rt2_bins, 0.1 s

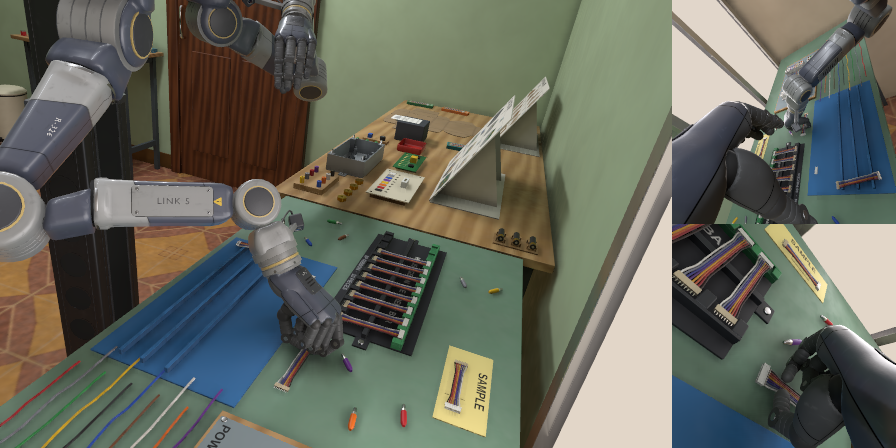R 437 -340 0, -4 -19 -98, 97 -23 1, 3, tips 18 34 106, 18 58 108, 7 45 62, -10 43 56, -22 42 51. L 289 25 318, 5 -25 -97, -18 95 -26, 96, tips 15 12 123, 21 -106 124, 4 -106 125, -13 -107 122, -28 -104 102. Base. Camera 494 -889 490, -7 90 -44, 98 13 12

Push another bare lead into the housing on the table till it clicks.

0 129 132 129 129 127 128 255 128 128 128 128 128 128 128 128 128 128 128 128 128 128 128 128 128 128 128 128 128 0 128 128 128 128 128 128 128 128 128 128 128 128 128 128 128 128 128 128
